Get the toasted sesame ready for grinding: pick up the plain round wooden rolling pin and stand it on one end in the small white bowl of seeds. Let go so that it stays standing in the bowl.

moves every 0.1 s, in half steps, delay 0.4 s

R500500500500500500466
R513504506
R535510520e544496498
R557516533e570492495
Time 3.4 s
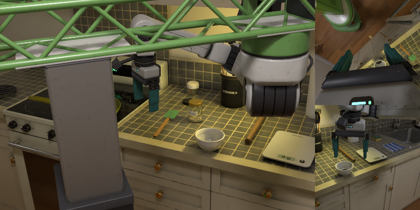C525 R484626529497600501453498588094e560599547

R570520540e585500489
R580524544502496498500e593496484
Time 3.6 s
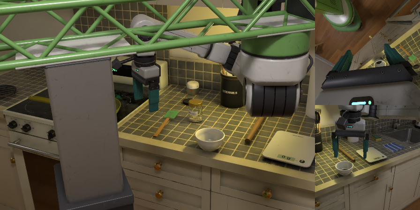C525 R485626529497600501453498588094e560599547

R587528549504494498500e594494478
R589528551503492496500e595494474
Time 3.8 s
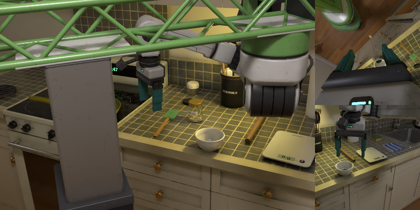C525 R489628532497600501453498588076e565599547

R589526553505490493500e589486471
R587526553505490493500e587474467
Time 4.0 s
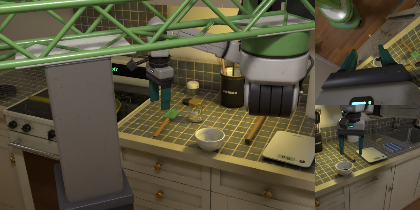C525 R497630537497600501452498588060e574599546

R587528551507488493500e582450465
R589530553507486493500e574454462
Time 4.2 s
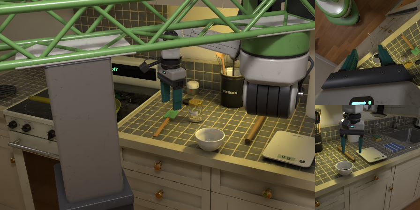C525 R507634542498600503450497586060e584598544

R589528553507486491500e566480461
R587528553509486491500e558492462
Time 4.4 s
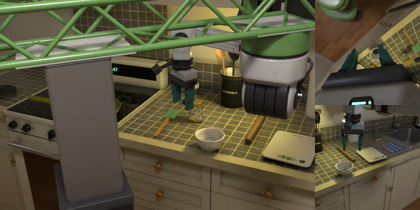C525 R514636546500600504447497585060e594597540

R587534551509484491500
R587532553509482491500
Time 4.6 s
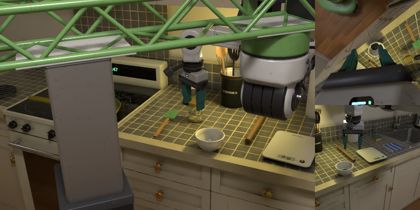C525 R526640553503600507442496582060e603592537

R586530556509482489500
R585534554511482489500
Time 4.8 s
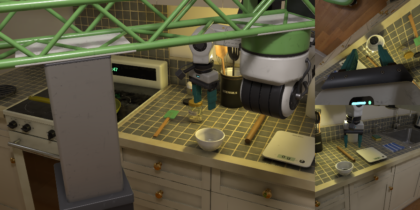C525 R536643559505599510438496578060e610589532

R586536556511480489500
R583538554513480488500e532512468
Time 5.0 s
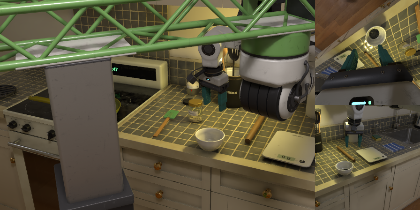C525 R545647565508599513433495574060e616590528

R581542554513480488500e526518470
R573544551511478489500e523514475
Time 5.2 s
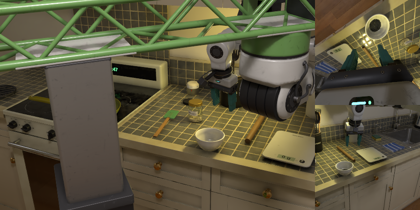C525 R554650571511598517428496569060e620590525

R562544546511480489500e518514480
R547542538511484489500e509516489
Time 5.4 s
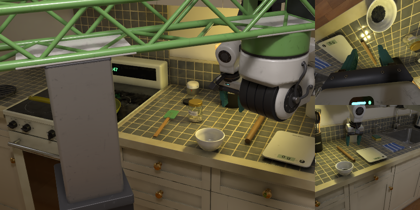C525 R564654577513597522423496563060e624590521

R530536528509486491500e501516496
R514526516505490495500
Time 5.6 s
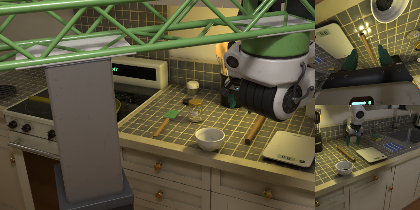C525 R572659583516595527418497557060e627592518

R505510505
R500502500
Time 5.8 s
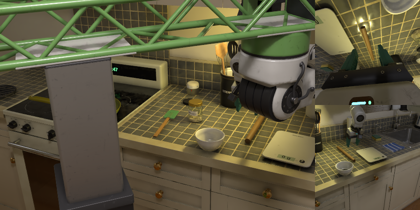C525 R579664588517593532414499551060e629594516

hold
hold
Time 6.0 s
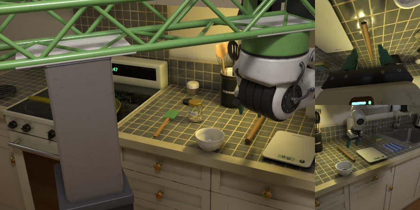C525 R581668590519592535411500546060e629595515

R503512506
R510532515
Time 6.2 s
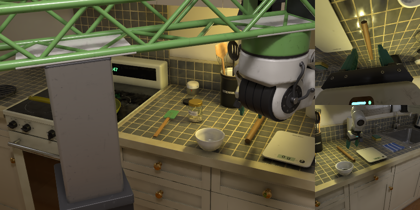C525 R582669591518592536411500546060e630596515

R515552522
R515566526
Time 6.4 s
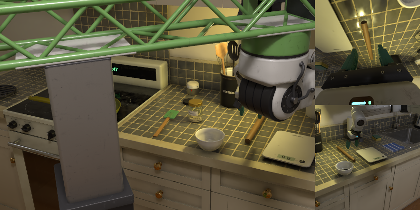C525 R582669591518591536411500546060e630596515

R514568528
R513566527
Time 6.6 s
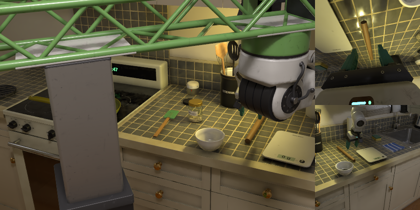C525 R582671592518592536411500546060e630597515

R513556523
R508546517
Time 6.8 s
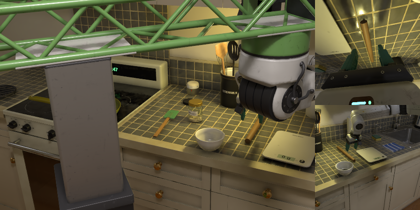C525 R584677594518592536411500546060e629600515

R508534513
R505524509
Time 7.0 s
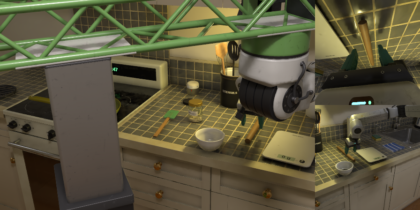C525 R586685598518592536411500546060e627604517

R503514506
hold
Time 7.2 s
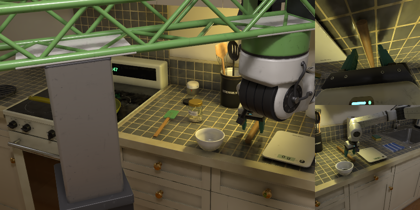C525 R587691600518592536411500546060e625608518

R500500500
hold
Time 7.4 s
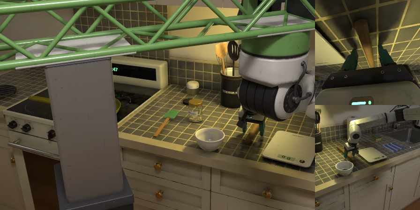C525 R588694601518592536411500546060e623610518

R500500500500500500460
R500498500500500500460
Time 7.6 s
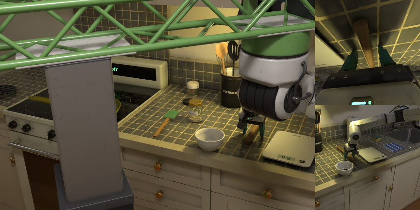C525 R588695602518592536411500546060e623611518

R498498500500500500460
hold
R500500500500500500460
R500500500500500500460
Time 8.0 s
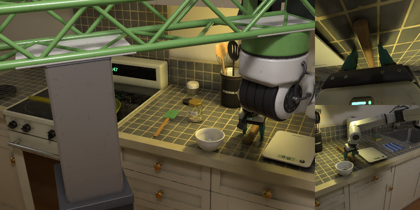C525 R588695602518592536411500546060e623611518

R500500498500500500461
hold
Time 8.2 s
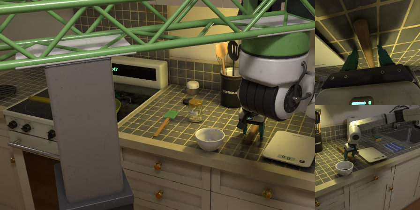C525 R588695602518592536411500546052e623611518

hold
R500482500
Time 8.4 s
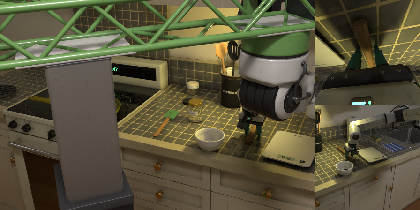C525 R588695602518592536411500546034e623611519

R500456500e510482497
R492432499501506506500
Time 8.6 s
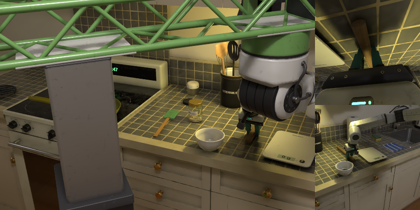C525 R588695602518592536411500546025e623611519

R481420496498512514500
R471418496497518521500
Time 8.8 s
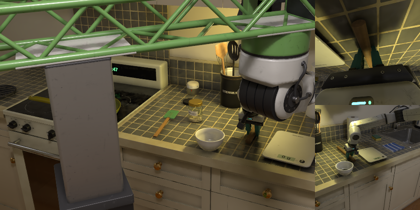C525 R588695601518592536411500546024e623611518

R463422495497522527500
R459428493498524529500
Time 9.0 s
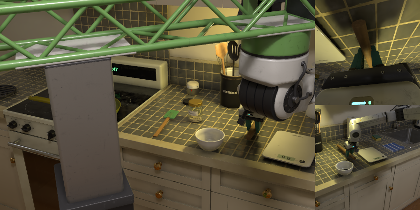C525 R588689601518592536411499546024e624609518

R459434491498524529500
R456442489498524529500
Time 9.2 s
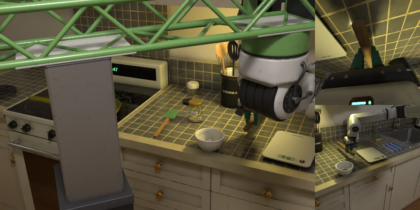C525 R585680601514593534414494551024e625606518

R456448489498524529500
R456452487497522527500e503512494
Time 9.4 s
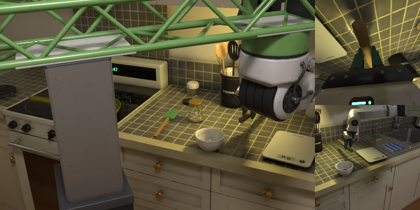C525 R581672600507594532420486558024e626603517

R458456487497524527500e503514494
R458458487498524529500
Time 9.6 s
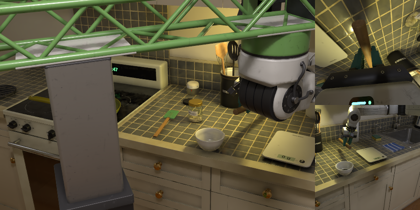C525 R576666599500595531428479566024e627602517

R458456487498524529500
R458456487498522529500
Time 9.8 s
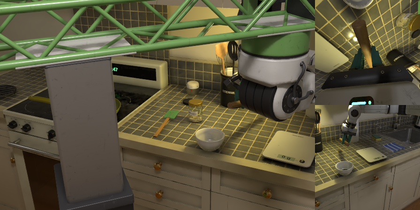C525 R572660598493595530436472572024e627602516

R460458487498522529500
R462460485498524529500
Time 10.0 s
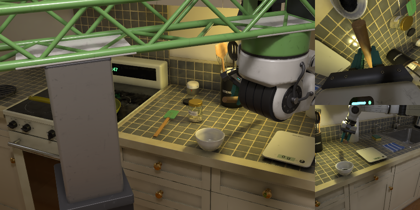C525 R567656597486594530446467578024e628603516

R464460486500524528500
R464462486498524529500
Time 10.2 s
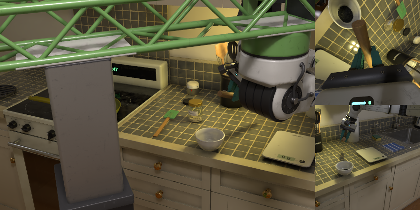C525 R563651595478593531457463582024e628604515

R466464484497524527500
R468466484497524527500
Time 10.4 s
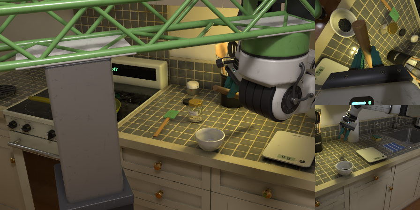C525 R558646594471590532469460586024e629605514

R470466484498522529500
R472470485498522529500
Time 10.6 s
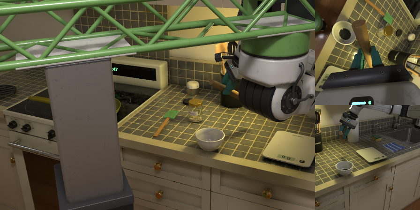C525 R555642592465587534481457588024e629607513

R472470485498524529500
R474474485498524529500
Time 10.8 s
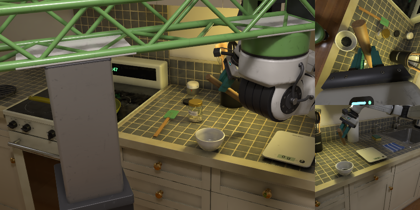C525 R551638591460584537493457590024e630608512

R478476485498524529500
R480480484498524529500
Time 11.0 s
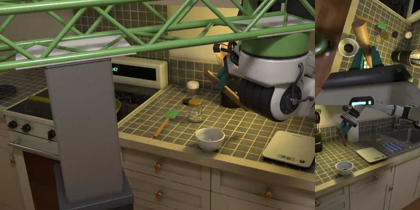C525 R548635589454579540506458591024e630611510

R480482484497524527500e497542478
R484484484499524526500e495544476
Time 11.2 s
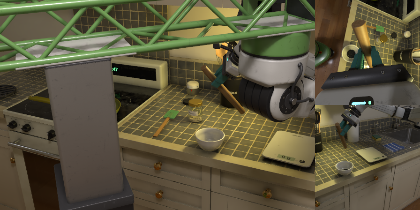C525 R545632588450575543519461590024e631613508

R486488484500522528500e496542472
R490492485498522529500e496542472
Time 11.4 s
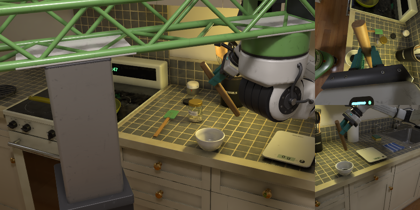C525 R542630586446570547531464588024e631616506

R492494487498524529500
R494496487498524529500
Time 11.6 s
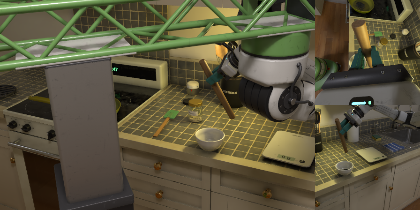C525 R540628584444564552542469585024e631620504

R498500488497524527500
R503506490497522525500
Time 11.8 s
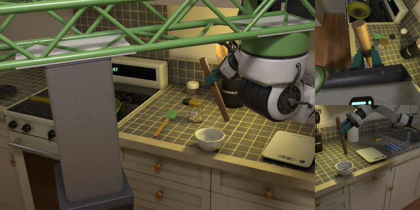C525 R539627583441559556552474581024e631625501

R505508493497520523500
R508508497499516520500
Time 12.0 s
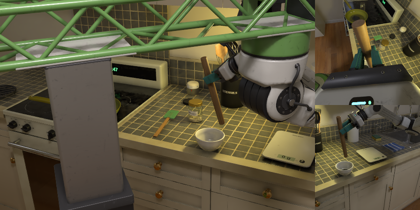C525 R538626581441553561562481576024e630630498

R508506499498512514500
R506504499499508508500
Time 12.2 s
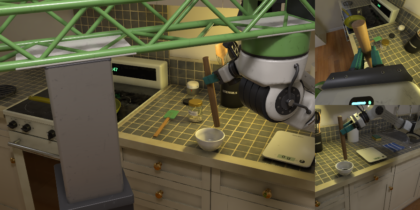C525 R538627580441548566570488571024e628636494

hold
hold
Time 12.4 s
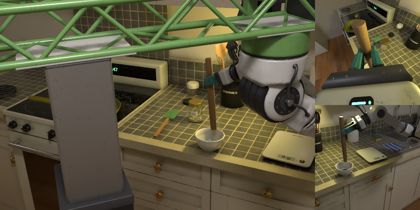C525 R539628579442543569575495566024e627641490

R500502500
R500520500500500502500
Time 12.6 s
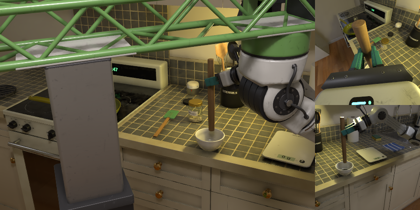C525 R540628579443541571578499563024e625645488

R500538500
R500546498
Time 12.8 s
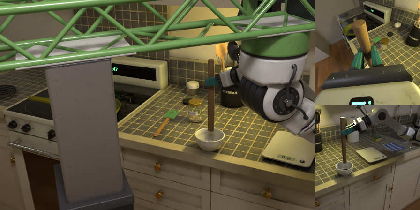C525 R540629579444541572579500562024e624646487

R500548498498500500500
R500544500
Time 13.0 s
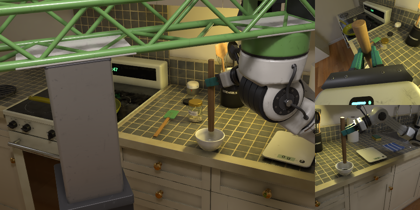C525 R540629580443541572579500562024e624646487

R500538500
R500530500
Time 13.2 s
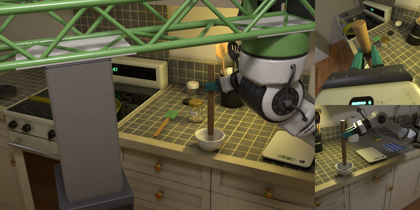C525 R540634580443540572579500562024e623649484

R500526500
R500520500
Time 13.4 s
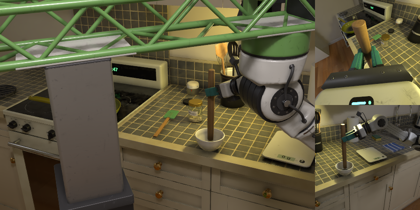C525 R540639579443540572579501562024e621652481

R500512498
R500506498
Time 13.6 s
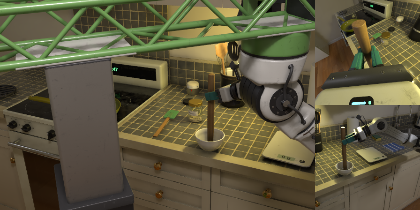C525 R540643579443540572579501562024e620654479

R500506500
hold
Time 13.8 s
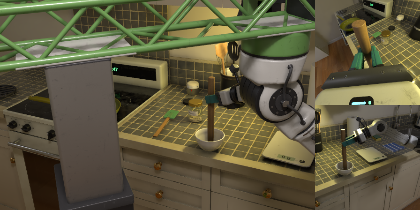C525 R540646580443540572579501562024e620655477

hold
R500506500498500498536
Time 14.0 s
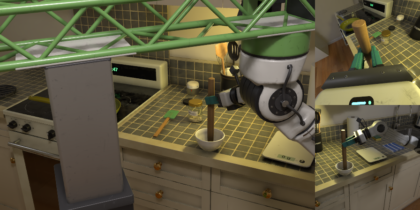C525 R540646579443540572579501562024e619655476

hold
hold
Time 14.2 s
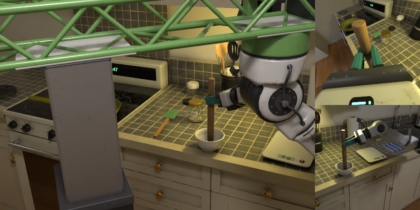C525 R540646579443540572579501562024e619656476

hold
hold
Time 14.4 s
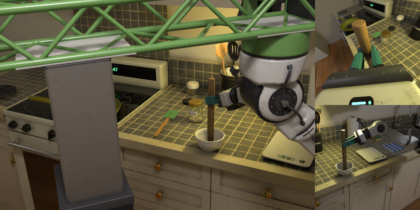C525 R540646579443540572579501562024e619656476

hold
R500500500
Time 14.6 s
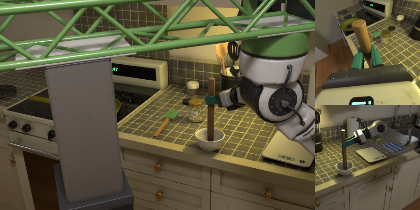C525 R540646579443540572579501562024e619655476

hold
hold
